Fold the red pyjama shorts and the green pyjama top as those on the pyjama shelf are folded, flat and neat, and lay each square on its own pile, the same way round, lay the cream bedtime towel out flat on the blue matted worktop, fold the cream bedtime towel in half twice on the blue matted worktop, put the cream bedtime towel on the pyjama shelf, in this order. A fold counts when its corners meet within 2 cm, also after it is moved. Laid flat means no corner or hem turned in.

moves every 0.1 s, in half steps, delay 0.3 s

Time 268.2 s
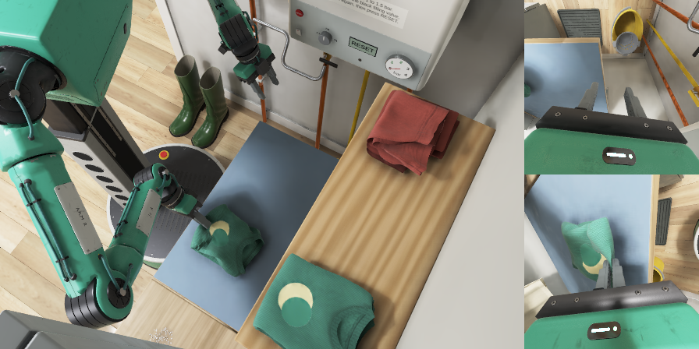C566 R446805346553579468433562541005e411718283 L492778440536590477566493575049e441752537

hold
hold
R492502505498500496500
R488504507495500490500
R487504509493500488500
R488504507493500488500
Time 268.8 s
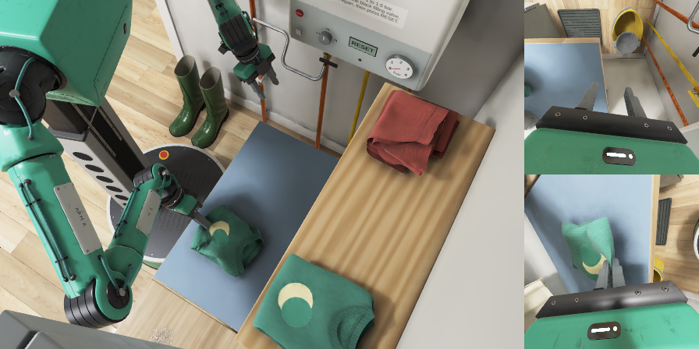C566 R446805346553579468433562541005e411718283 L492778440536590477566493575049e441752537

R491502506493500488500
R492500505495500490510e490522508
R495500504497500493504e491516504
Re496506502
R500498500498500499505
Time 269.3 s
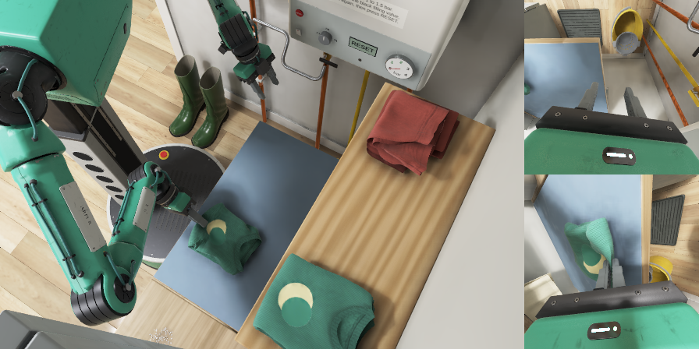C566 R444806348560571464439570537007e411724286 L492778440536590477566493575049e441752537

R500498500500500500507
R499498502
R497498501500500500497
R497498501500500500493
R499498502500500500509
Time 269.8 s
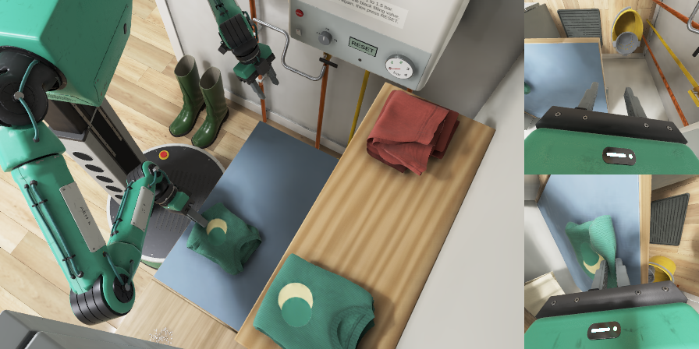C566 R443807348561570463441572536015e409726286 L492778440536590477566493575049e441752537

hold
hold
R497498501
hold
hold
R497498501
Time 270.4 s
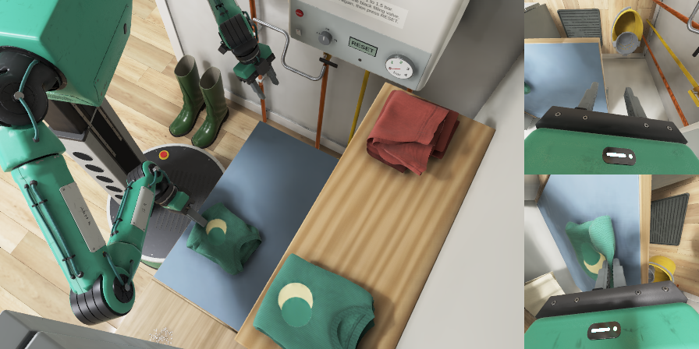C566 R444807348561570463441572536007e409726286 L492778440536590477566493575049e441752537

R492494505501500503500
R486488510502500504503
R479480515502500504500
R475476517504500505500
R476472515504500505500
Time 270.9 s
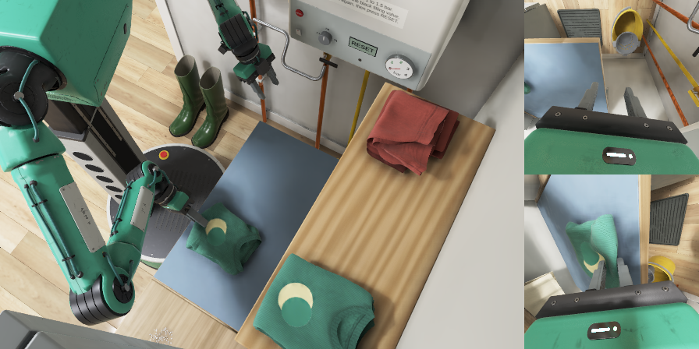C566 R443806348561570463440571537022e409726286 L492778440536590477566493575049e441752537

R482470510503500507507
R491470504503502514500
R498470496505504522506e508464484
R503468488507506526500
R507464481507506526506
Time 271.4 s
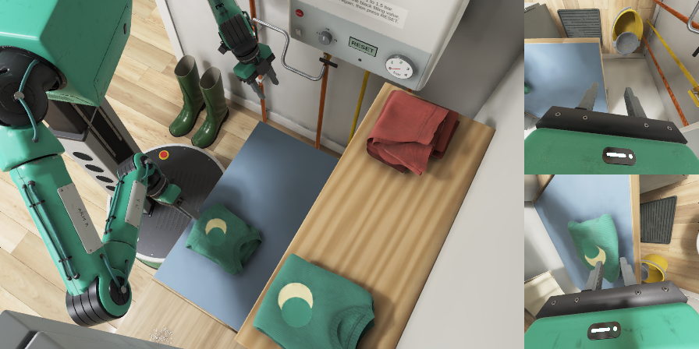C566 R438800352557574466436567539032e408725285 L492778440536590477566493575049e441752537

R511462476507506526500
R510464473506504525500
R506476483504502517500
hold
R500498500
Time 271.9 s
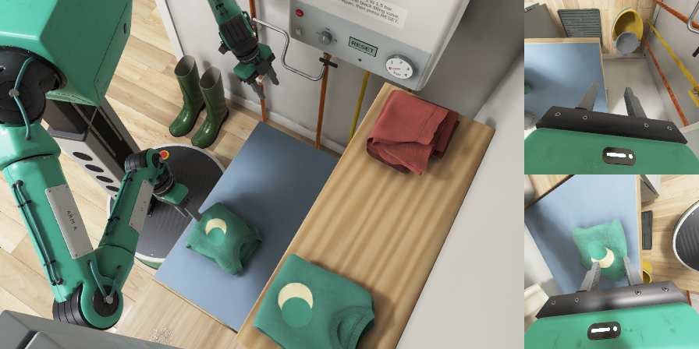C566 R439791348537587468425549545044e407713279 L492778440536590477566493575049e441752537

R499498502
hold
R501498506 B500499499
R506500513 B500497496
R509500520500498500500 B500495493
R513500525500496500500 B500492491
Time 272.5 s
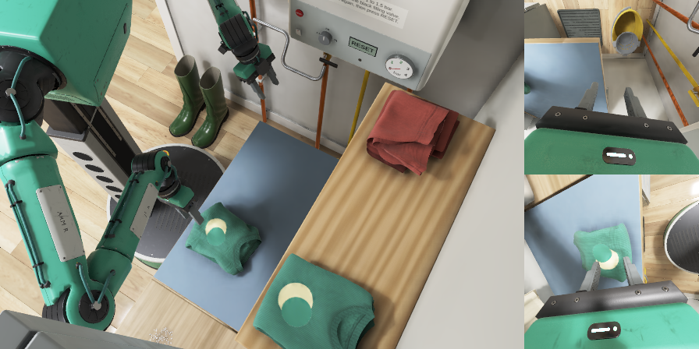C566 R440788346531590470422542547044e406708277 L492778440536590477566493575049e441752537

R516498531500494500500 B499490489
R520498536500494500500e544512523 B499488486
R522498540501494498500e548514528 B500487484
R523500546501494498500e550518534 B500485483
R525500549500492500500 B499485482
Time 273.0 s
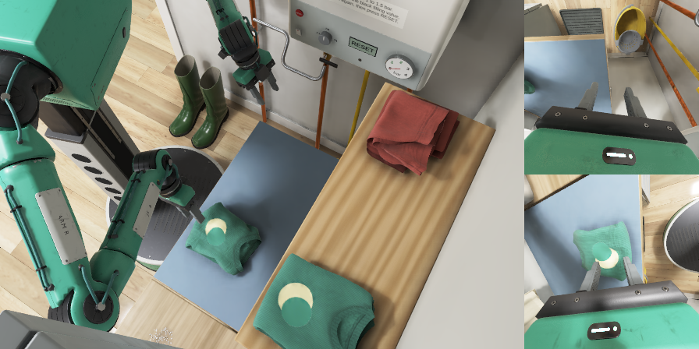C566 R440788347530590470422542546044e408712276 L491778433535590476568493573049e444752530

R527498550500492500500 B499484482
R524498551500492500500 B500484482
R525498549500492500500 B500484482
R526500545500494500500 B499486482
R523500546500494500500 B499486483
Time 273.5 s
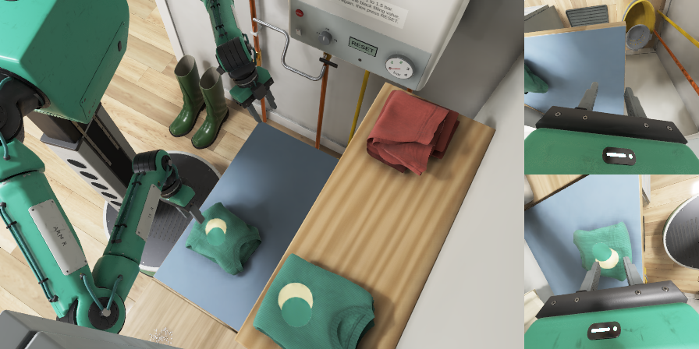C566 R440788346531590469422542547044e409716275 L490778418534590474572493569049e448752520

R520498543500494500500e537510531 B500487485
R516498534501494498500e532504525 B500489488
R514498526 B499492490
R511498524500498500500 B499493492
R505498518500498500500 B500495494
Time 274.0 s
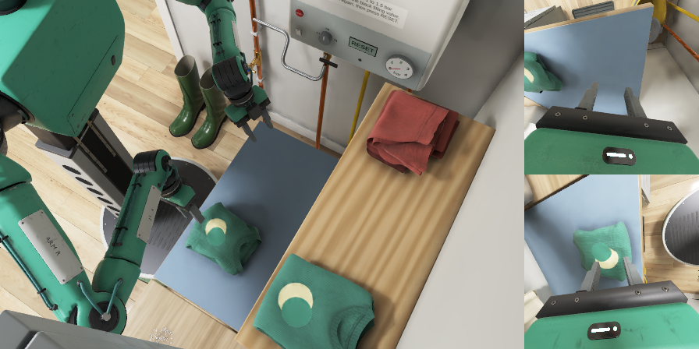C566 R440788346530590470422542547044e408721274 L486778402532590471577493564049e452752505

hold
R501498503
hold
R499498502
hold
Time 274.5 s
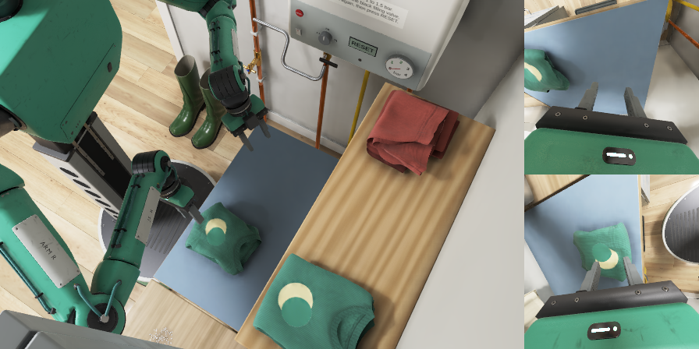C566 R440788346531590470422542547044e407722273 L485778397531590471578493562049e452752502

hold
R495500497501500503500 L477504488501514498500
R494502494501500506503 L456508477501530498500
R494502491500500507500 L447510471501536498500
R491502492500500507500 L450510471501536498500
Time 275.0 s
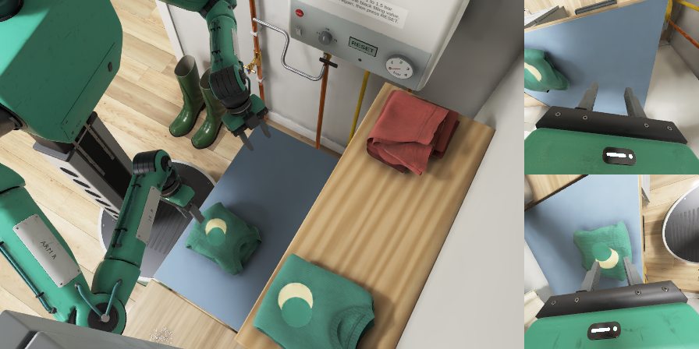C566 R440788346531590470422542547044e408722273 L485778397531590471578493562049e452752502

R493504493500500507500 L453510470501534498500
R493504493500500507500 L456510469501534498500
R494504494500498507500 L458510469503536499500
R494504494500498507500 L462510471503536499500
R494504494500500507500 L467510470500534500500
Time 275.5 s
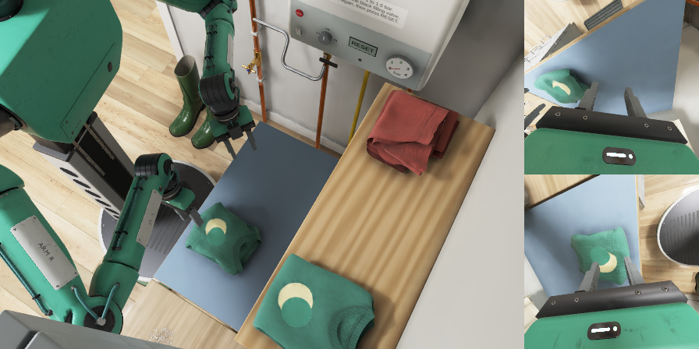C566 R439789344524592470420536547047e406721272 L472781389522590463594491533049e454753499

R493502493500500507500 L470510469500534500500
R494502494498500506500 L471510467498536499500
R494504494498498506500 L474510467496538500500
R493504496500498504500 L475510468496538500500
R495504497500498504500 L477510469494538498500
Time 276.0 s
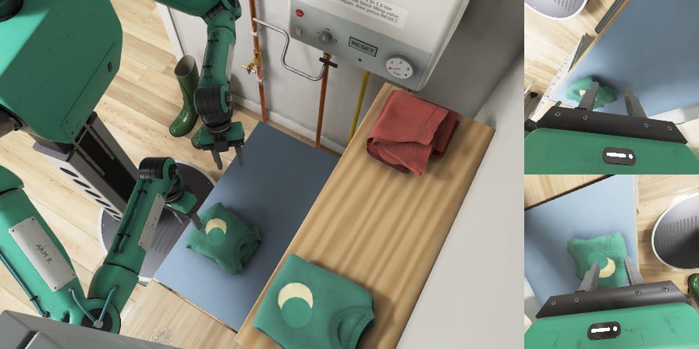C566 R438790343519594470417531546047e406720271 L464784381511591460599490505049e457753495

R495504497501498506500 L477510469493538500500
R496504495501498506500 L479510470493536500500
R494504494500498504500 L482510469494536498500
R495506497500498504500 L482510469494538498500
R495506497501498506500 L483510470496538500500
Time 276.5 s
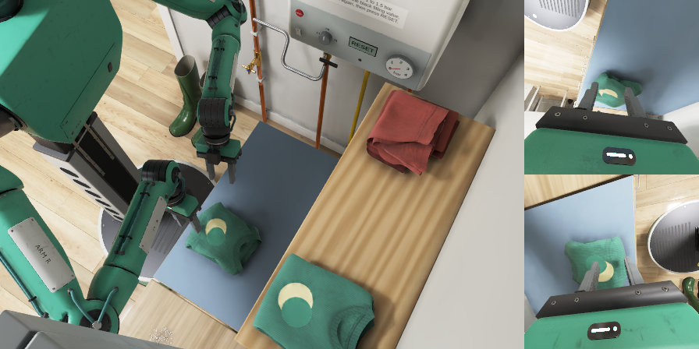C566 R437792341514594470415527545047e405720270 L458787372497589454595488470049e461752490

R495504497501498506500 L485510471494536501500
R496504495500500504500 L488510471493536500500
R496504495500500504500 L489508472494534498500
L494504484497522498500
R497500501
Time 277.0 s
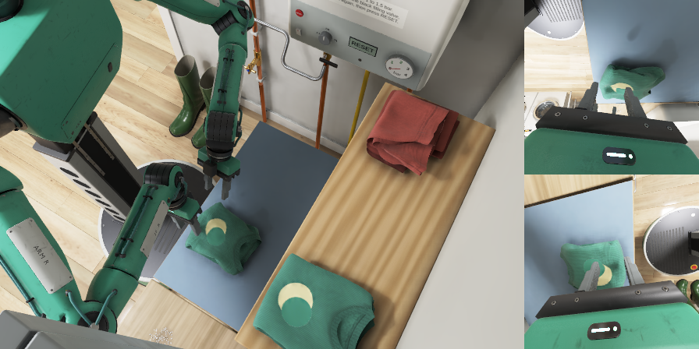C566 R436793340510595471413523543047e405719270 L454791364482587453579485441049e466750482

hold
L496498502
R499502502 L497504501500500500497
R498518499 L495526497
R498536496 L493546496498500499500
